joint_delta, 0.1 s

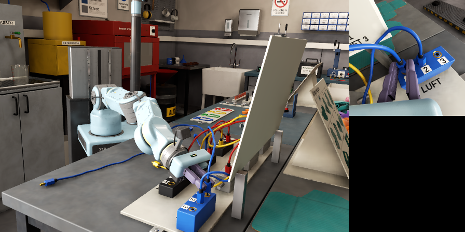R joints -6 83 -66 26 114 42 103, 960 -2 78, 90 26 -35, 27 -96 -1, 15. Torso joints 457. Camera 1506 -349 393, -87 43 -24, 43 90 4

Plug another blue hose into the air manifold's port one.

R502504502496500498501485
